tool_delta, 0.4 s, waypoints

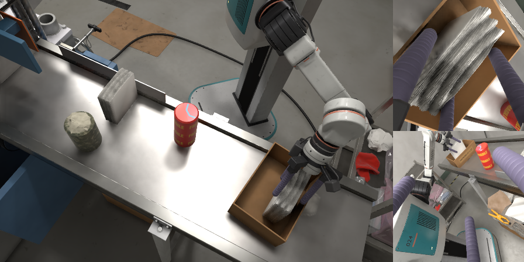R -114 495 923, 44 24 -87, -83 -25 -49, 116. L 300 759 251, -29 87 -40, -85 -43 -31, 81. Camera 1803, 6 87 49, 100 -7 0

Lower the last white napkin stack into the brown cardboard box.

R500500500500500500500 L491523438
